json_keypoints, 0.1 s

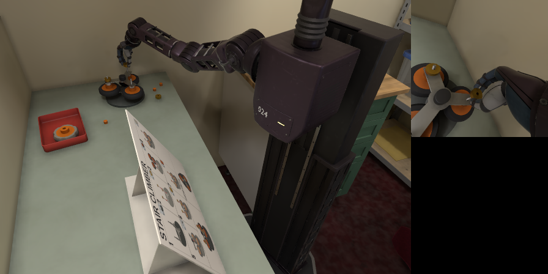R 167 -779 132, 1 1 -100, 22 -98 -1, 19, tips 13 24 104, 20 56 105, 5 56 105, -9 35 47, -18 35 43. Base. Camera 629 372 746, -47 -60 -65, -80 61 2
{"arm": {"points": [166.0, -779.9, 252.3, 162.3, -759.9, 132.4, 171.0, -798.3, 132.2], "thumb": [13.1, 24.0, 104.1], "index": [20.4, 55.7, 105.3], "middle": [4.8, 56.2, 105.1], "ring": [-8.5, 35.3, 47.2], "little": [-18.1, 34.8, 43.0]}, "base": [0.0, 0.0, 0.000]}

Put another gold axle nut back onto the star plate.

{"arm": {"points": [166.2, -779.3, 246.5, 164.1, -766.5, 126.5, 169.6, -790.4, 126.4], "thumb": [13.2, 34.0, 101.9], "index": [19.6, 50.9, 104.2], "middle": [5.5, 50.8, 103.0], "ring": [-8.6, 35.5, 47.0], "little": [-17.6, 34.0, 43.6]}}
